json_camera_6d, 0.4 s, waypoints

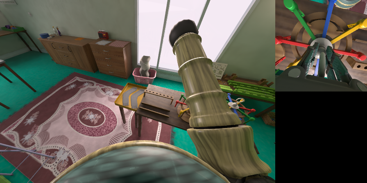R 539 112 855, 1 69 73, -90 -31 30, 26. Base. Head -8 46. Camera 871, 0 -69 -72
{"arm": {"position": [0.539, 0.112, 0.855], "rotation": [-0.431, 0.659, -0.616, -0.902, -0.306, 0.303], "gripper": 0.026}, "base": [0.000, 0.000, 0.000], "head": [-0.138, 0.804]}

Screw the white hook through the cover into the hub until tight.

{"arm": {"position": [0.535, 0.110, 0.851], "rotation": [-0.431, 0.658, -0.617, -0.902, -0.307, 0.303], "gripper": 0.056}, "base": [0.000, 0.000, 0.000], "head": [-0.135, 0.805]}
